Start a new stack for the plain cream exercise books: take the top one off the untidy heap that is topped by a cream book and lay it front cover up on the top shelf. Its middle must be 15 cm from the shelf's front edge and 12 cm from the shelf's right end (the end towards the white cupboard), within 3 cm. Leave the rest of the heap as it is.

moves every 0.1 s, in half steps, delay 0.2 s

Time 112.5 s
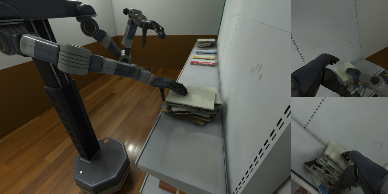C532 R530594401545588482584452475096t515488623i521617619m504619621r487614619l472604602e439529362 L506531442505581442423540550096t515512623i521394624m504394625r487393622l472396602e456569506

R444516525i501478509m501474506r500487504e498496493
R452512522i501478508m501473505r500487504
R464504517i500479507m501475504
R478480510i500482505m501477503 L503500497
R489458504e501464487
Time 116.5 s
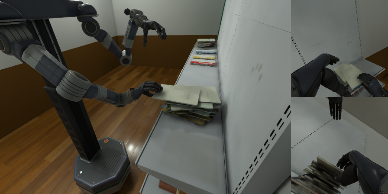C532 R512586401595521477520402495024t515527625i521566625m504566626r487567621l472569609e428553363 L507531442504581442423540550096t515512623i521394624m504394625r487393622l472396602e456569506

Rt500506500i500495500m500494500r500495500l500494500
Rt500505500i500495500m500494500r500495500l500494500
Rt500506500i500495500m500494500r500495500l500494500
Rt500506500i500494500m500494500r500495500l501494500
Rt500501500i500494500m500494500r500495500l501495500
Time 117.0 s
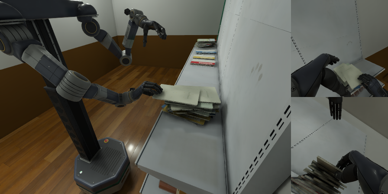C532 R512586401595521477520402495007t515535625i521558626m504557626r487559621l472559609e428553363 L507531442504581442423540550096t515512623i521394624m504394625r487393622l472396602e456569506

Rt500507498i500495499m500497499r500494500l500495500
Rt502526490i499490495m500494496r500493500l500496500
Rt505541478i499483490m501490493
Rt507547471i498478488m501487492r501493497
Rt507544473r502491496
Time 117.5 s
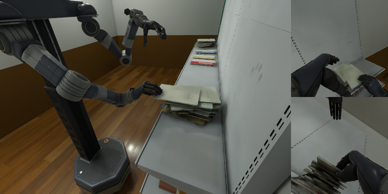C532 R512586401595521477520402495001t515538625i520554625m504554626r487553623l472552610e428552363 L507531442504581442423540550096t515512623i521394624m504394625r487393622l472396602e456569506

Ri502476488
hold
Rt505543474
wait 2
R497490500500498497500
R496476499497498492500e497498492
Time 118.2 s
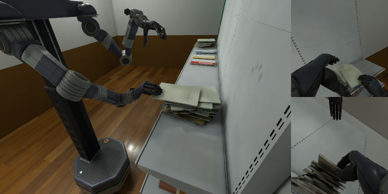C532 R512586401595520476520402496000t516540624i520555625m504554625r487552622l472551610e428552363 L507531442504581442423540550096t515512623i521394624m504394625r487393622l472396602e456569506

R494452495490498484500e492498482
R492430491484498476500e487500473
R483428464484498476500e477496451
R473442437487498478500t502540475i499472486e463492433
R466464414492498485500t500538476i499470484e446500429
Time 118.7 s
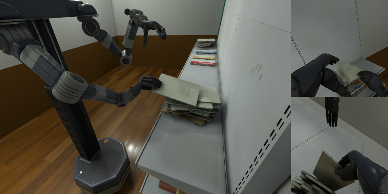C532 R511574400597505477506400506000t519542624i520558626m504553625r488548621l473551610e427552359 L507531442504581442423540550096t515512623i521394624m504394625r487393622l472396602e456569506

R462486406e439498430
R459498404e439496436
R461500405e434496442
R461500405t499537477i499469484e437492450
R461502405e433496458
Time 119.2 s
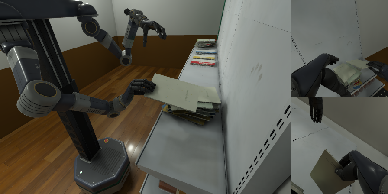C532 R502568375597496478498401510000t519543624i520558626m504553625r488548621l473551610e412551340 L507531442504581442423540550096t515512623i521394624m504394625r487393622l472396602e456569506

R463512409502500501500e437500466
R463526417503500503500e443504477
R472544441505500507500t498537477e453522496
R481564470506502511500e470532511
R487570491508502512500
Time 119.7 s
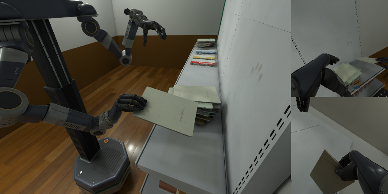C532 R492572351598498478500400509000t519543624i520558626m504553625r488548621l472551610e394550328 L507531442504581442423540550096t515512623i521394624m504394625r487393622l472396602e456569506

R492570503509500514500t497537477
R493568505508502512500
R492566503508502512500e489538528
R492566503508500512500e485538529
R492568503509500514500
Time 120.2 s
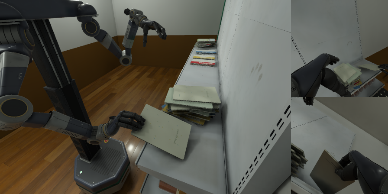C532 R489593349597512478512401501000t518543624i520558626m504553625r488548621l472551610e389558333 L507531442504581442423540550096t515512623i521394624m504394625r487393622l472396602e456569506

R493558505508502512500t497539476m501488494r501494497
R496542502506502508500i498473485m501489494
R497522500503500505500
Rt498542474i498476487
hold
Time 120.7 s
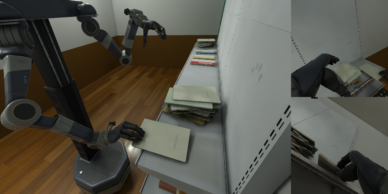C532 R488608350595522478521402495000t516539625i521554625m506553625r487550622l472551610e388566340 L507531442504581442423540550096t515512623i521394624m504394625r487393622l472396602e456569506

R499500502i498477488r502491496
hold
R499504502
R499508502
R499510502
R498512499i499477488m499489495r503490495
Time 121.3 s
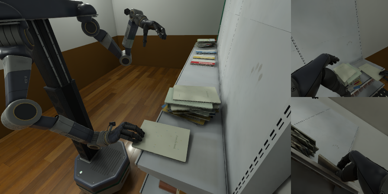C532 R488609350595522478522402495000t515539625i520554625m506553625r487551622l472551610e388566340 L507531442504581442423540550096t515512623i521394624m504394625r487393622l472396602e456569506

R498512499
R498512499r503488494l501498499
R500498500502500501500
hold
Rt500542475i498478488r501490494
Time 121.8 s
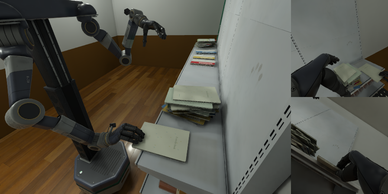C532 R488610350595521478521402496000t515539624i521554625m505554626r488553623l473551610e389567342 L506531442504581442423540550096t515512623i521394624m504394625r487393622l472396602e456569506

hold
hold
hold
R497500500503500503500t499523490i499489495m500494497r501495498l500499500
R494500500t499500500i499500500m500499500r501500500l500501500
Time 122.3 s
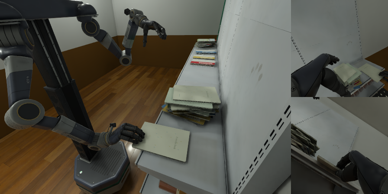C532 R488610350595521478521402496000t515539625i522553625m505554625r487553621l473550609e389567341 L507531442504581442423540550096t515512623i521394624m504394625r487393622l472396602e456569506

R494500500503500503500t500499500i500502500m500502500r500501500
R494500500t500498500i500503500m500503500r500503500l500502500
R495500503t500497500i500503500m500504500r500503500l500503500
R492498503t500493500i500507500m500508500r500508500l499513501
R485496508502502504500t500486499i500516500m500515499r501512499l500522500
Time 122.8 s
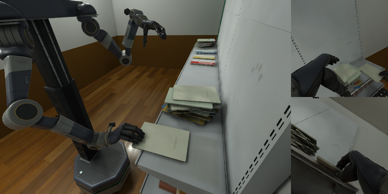C532 R487610350595523479522403495005t515536625i522556625m505556626r487555622l473552609e388567341 L507531442504581442423540550096t515512623i521394624m504394625r487393622l472396602e456569506

R476494516502504510500t500482499i500519500m500518499r501515500l500520500
R466496521504506514500m499513500
R459496525507506517500r500511500l500508499
R459498528507508519500
R462502528507508519500
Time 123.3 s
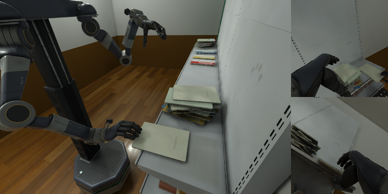C532 R481610354592532476531405491045t515517624i522577625m504577625r488573622l473576610e380565337 L507531442504581442423540550096t515512623i521394624m504394625r487393622l472396602e456569506

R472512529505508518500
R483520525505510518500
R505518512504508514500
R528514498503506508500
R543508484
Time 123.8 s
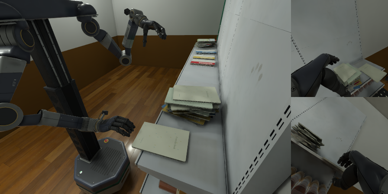C532 R474613360583548471545412483047t515515624i522578625m504577625r488579621l473580609e374566337 L507531442504581442423540550096t515512623i521394624m504394625r487393622l472396602e456569506

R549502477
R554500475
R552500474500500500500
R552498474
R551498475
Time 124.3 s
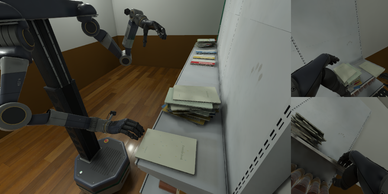C532 R486616356580551470548414480047t515515624i522578625m504577625r488579621l473580609e380568340 L507531442504581442423540550096t515512623i521394624m504394625r487393622l472396602e456569506

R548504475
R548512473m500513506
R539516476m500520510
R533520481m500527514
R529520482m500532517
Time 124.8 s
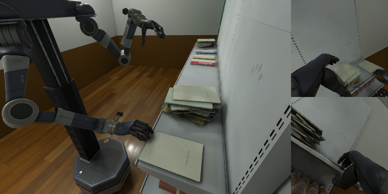C532 R495613352581549469546413481038t515515624i522578625m504558612r488579621l473580609e388567341 L504530443505581442423541550096t515512623i521394624m504394625r487393622l472396602e456569506

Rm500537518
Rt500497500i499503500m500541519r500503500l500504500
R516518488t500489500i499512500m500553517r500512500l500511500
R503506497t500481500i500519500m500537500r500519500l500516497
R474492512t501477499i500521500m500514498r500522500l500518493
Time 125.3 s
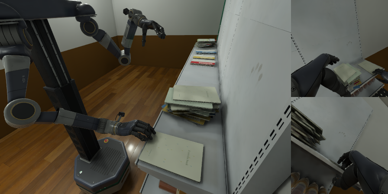C532 R497615351580551469547414480048t515515624i521578625m504577623r488579621l473581609e389567342 L506530442505581442423540550096t515512623i521394624m504394625r487393622l472396602e456569506

R457484516500498500500t501483499m499500500r500514500l500512494
R450484515502498504500t500491499i500508499m500495501r500508500
R457484507504498511500m500496501r500504500
R474488499505498518500
R488490492507496519500
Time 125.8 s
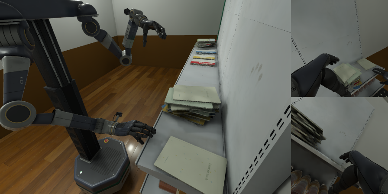C532 R492614352580553470549415480096t515488623i521604625m504608625r488605622l473601604e383567339 L506531442505581442423540550096t515512623i521394624m504394625r487393622l472396602e456569506

R492488491509496521500
R489486491507496522500
R489486491506494521500
R491486489507496519500e498464472
R493488486509496521500
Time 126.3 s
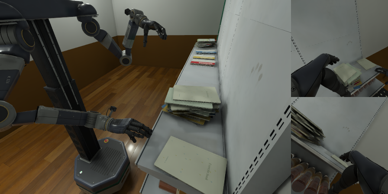C532 R487612351569569477565428477096t515488623i521604625m504607625r488607622l473602603e375560332 L507531441504581442423540550096t515512623i521394624m504394625r487393622l472396602e456569506

R496490489507496522500
R498490487506496521500
R501494487507496519500
R510504485505498515500
R519512487504498511500
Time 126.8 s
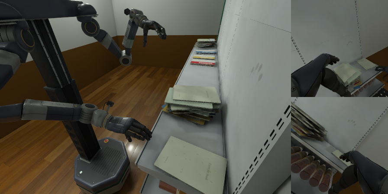C532 R486609348554583484579444476096t515488623i521604625m504607625r488607622l473602603e376549324 L507531442504581442423540550096t515512623i521394624m504394625r487393622l472396602e456569506

R516514490
R511510494
R504504498
hold
hold
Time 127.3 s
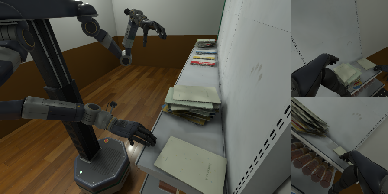C532 R489612345547588488584452475096t515488623i521604625m504607625r488607622l473602603e381545323 L507531442504581442423540550096t515512623i521394624m504394625r487393622l472396602e456569506

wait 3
R499500502
R499500504
hold
R499498502
hold
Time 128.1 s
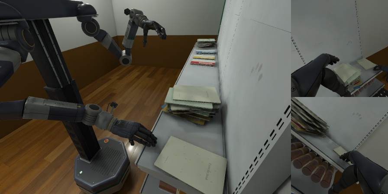C532 R490613345547587488584451475096t515488623i521604625m504607625r488607622l473602603e382546323 L507531442504581442423540550096t515512623i521394624m504394625r487393622l472396602e456569506

hold
R498508499498500499500
R497520497496500499500e503514508
R497530500e502520513
R500534503e502526515
R512524508e515518513
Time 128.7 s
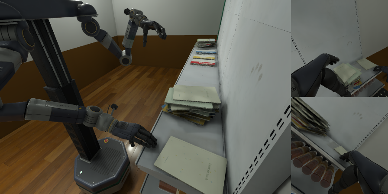C532 R490616344547587486584451476096t515488623i521604625m504607625r488607622l473602603e382547324 L507531442504581442423540550096t515512623i521394624m504394625r487393622l472396602e456569506

R528518511m500497501e535508512
R543518514m500496501e548502512
R548516518m501495501r500499500e553500515
R544516520i502496502m501494502e552498513
R535510517m501493502e545492510
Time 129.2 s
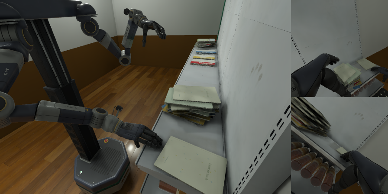C532 R496617346550585485582448476096t515488623i520608623m503610624r488608622l473602603e386552327 L506531442505581442423540550096t515512623i521394624m504394625r487393622l472396602e456569505

R521478513i502495502m501492502l499502499e531472492
R515452508m503495502e521452479
R508458499i500499500m501499500r500507498e511458481 L503500500
R501480498i499501500m500503500r500511497e507478492
Ri499502499m499505499r500514496e505490497
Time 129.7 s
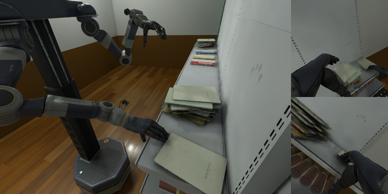C532 R502611349548586486583450476096t515488623i522604625m505602626r488597624l472604602e394548327 L507531442504581442423540550096t515512623i521394624m504394625r487393622l472396602e456569506

Rr500515496
Rm499504499r500515496
Ri500501500r500515496
Rr500516496
R505504494r499516495
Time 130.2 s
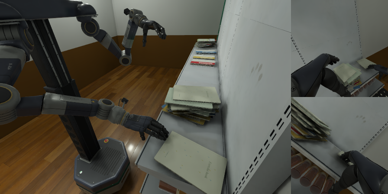C532 R502610350548587486583450476096t515488623i521606624m504606625r488602622l472604602e394546326 L506531442504581442423540550096t515512623i521394624m504394625r487393622l472396602e456569506

R505510494r499517495
R505514494m500501500r499517494
R505518494r499518494
R500514497r499519494
R492504501r499520493
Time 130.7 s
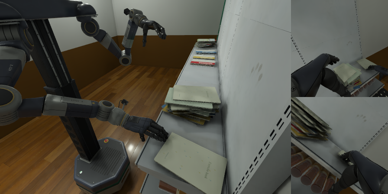C532 R501613350548587486583450475096t515488623i521606624m504607625r488603623l472604602e394547327 L506531442504581442423540550096t515512623i521394624m504394625r487393622l472396602e456569506

R492490501502500504500m500499500e504480490
R498478499504502511500
R501464498505504518500r499511495
R501450498509506526500r499509496
R508448491509508532500r499507497
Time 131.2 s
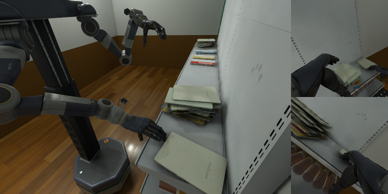C532 R499612350543589487585455473096t515488623i521606624m504607625r487613620l472604602e394546326 L507531442504581442423540550096t515512623i521394624m504394625r487393622l472396602e456569506

R521456482511508533500r500504498
R540470466510510528500r500502499e569408518
R561486452509510521500r501506497
R578496438507508517500
R575506441507508517500r501496501
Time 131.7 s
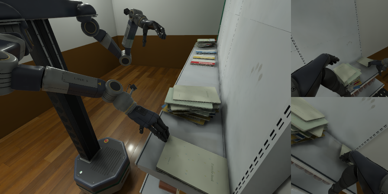C532 R503602345518598492590480461096t515488623i521603625m504604626r486610621l472604602e408522325 L506531442505581442423540550096t515512623i521394624m504394625r487393622l472396602e456569506

R568498443505510512500r501492503
R559496451506510511500r500492503
R547496459505508510500
R532500469502506507500
R519502482502504504500
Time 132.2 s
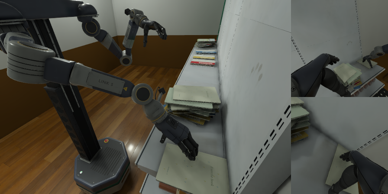C532 R523603329504600498588496452096t515488623i521606624m504607625r487608621l472604602e423521336 L507531442504581442423540550096t515512623i521394624m504394625r487393622l472396602e456569506

R507502492
hold
hold
hold
hold
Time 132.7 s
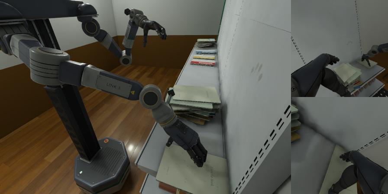C532 R527604326501600499587499450096t515488623i521606624m504607625r487607621l472604602e429526344 L507531442504581442423540550096t515512623i521394624m504394625r487393622l472396602e456569506

hold
R496498502
hold
R494496500
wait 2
R495512493500492500500
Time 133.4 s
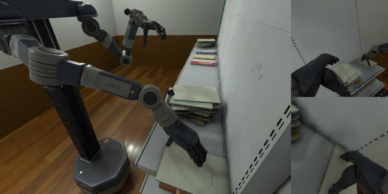C532 R527603326501600499587498450096t515488623i521606624m504607625r487607621l472604602e428526343 L507531442504581442423540550096t515512623i521394624m504394625r487393622l472396602e456569506

R495526485500486500500
R493528486500490500500
R494518495
R493512502
R493512502
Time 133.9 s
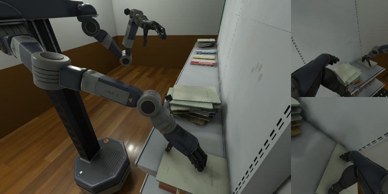C532 R527607323502600499590498456096t515488623i521606624m504606625r487607621l472604602e428530345 L507531442504581442423540550096t515512623i521394624m504394625r487393622l472396602e456569506

Rm500500501
hold
R493512505
R493512520
R493512536503502503500e503488500
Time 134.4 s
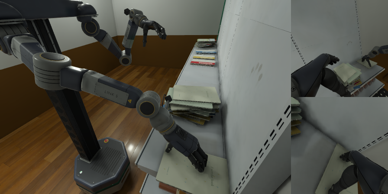C532 R527607323503600499590497456096t515487623i521606624m504606625r487607621l472604602e428531345 L507531442504581442423540550096t515512623i521394624m504394625r487393622l472396602e456569506

R491512553t502500500
R490512563502502504500t503499500m502499501
R491512569
R492512567502502501500t504498500m502498501
R491512559
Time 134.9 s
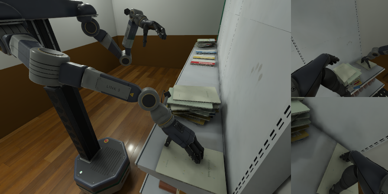C532 R527607332502600499589497455096t513489623i521606624m503608625r487607621l472604602e429527344 L507531442504581442423540550096t515512623i521394624m504394625r487393622l472396602e456569506

R490512547503502503500m501497501
R492512530t504498499
hold
Rm501497501
Rm501496501
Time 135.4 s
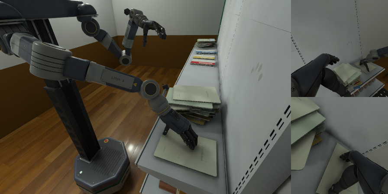C532 R526607344502600498588497453096t515488623i521606624m504608625r487607621l472604602e430524345 L507531442504581442423540550096t515512623i521394624m504394625r487393622l472396602e456569506

Rt503499500
Rt503500500
Rt503501500m501495501
Rt502502501
Rt501503501m501495502
Rt501504501
Rt501504501m501494502
Rt500505501
hold
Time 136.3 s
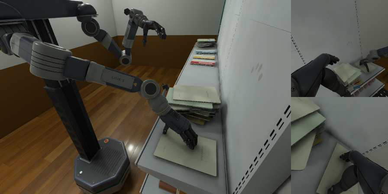C532 R526607344503600498588497453096t517487623i521606624m504608625r487607621l472604602e430524345 L506531442504581442423540550096t515512623i521394624m504394625r487393622l472396602e456569506

Rt500504500m501493501
Rt500503500m502492501
Rt499503500
Rm502492502
Rt499504501m501492502
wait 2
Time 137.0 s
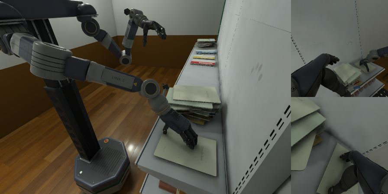C532 R526607344502600499588497453096t516489622i521606624m504607625r487607621l472604602e431524345 L507531442504581442423540550096t515512623i521394624m504394625r487393622l472396602e456569506

Rt499504501m501492502
hold
Rt498504501m501491501
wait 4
Rt498503500m501493502
hold
hold
hold
Rm501494501
hold
hold
Rt499502500
hold
hold
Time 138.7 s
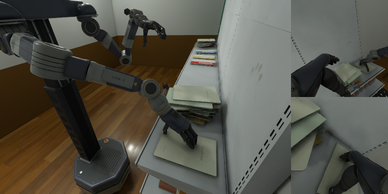C532 R526607344502600499588497453096t515490622i521606624m504606625r487607621l472604602e431524345 L507531442504581442423540550096t515512623i521394624m504394625r487393622l472396602e456569506

hold
Rt500502501m501495502
hold
hold
hold
hold
Rm501496501
hold
hold
hold
hold
Rm500497500
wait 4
R492496503m501497501
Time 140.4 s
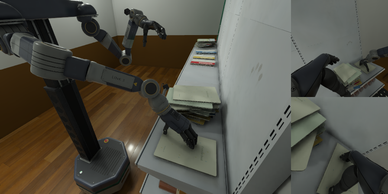C532 R526607344502600499588498453096t515490623i521606624m504606625r487607621l472604602e431524345 L507531442504581442423540550096t515512623i521394624m504394625r487393622l472396602e456569506

R489476504
R487450502498500499500t500499500m500499501e492458482
R478434504498498496500t500497500m499502500e482444471
R450438512496496489500t500496500m499503499e464438456 Le500500497
R425448516495494485500e447438446
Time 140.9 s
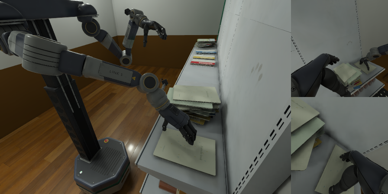C532 R525600345502600498589497454096t515491623i521606624m505604626r487607621l472604602e429519343 L507531441504581442423540550096t515512623i521394624m504394625r487393622l472396602e456569506

R408458518492492482500e438450446
R398462520490492481500e430468447
R395464523491492479500e420486446
R398464523493492478500e416500450
R401464522493492478500e419506459
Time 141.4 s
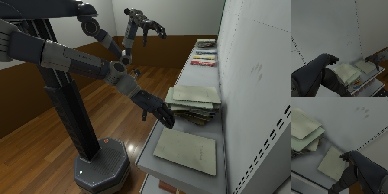C532 R500586350521597491589477461096t515488623i521606624m504606625r487607621l472604602e409503325 L507531442504581442423540550096t515512623i521394624m504394625r487393622l472396602e456569505

R407464522491492479500e425508467
R426472518493494483500e439512476
R453482512496496489500e461510487
R476492506
hold
